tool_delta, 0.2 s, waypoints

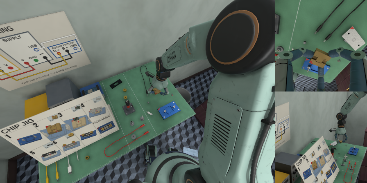R 128 624 356, 0 100 -1, 92 0 39, 43, tips 0 -29 132, 26 14 132, -26 14 132. Base. Camera 709, 0 87 49, 100 0 0

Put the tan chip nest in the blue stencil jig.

R473508501500499536485t500505498i489496494m510496495 B500500500
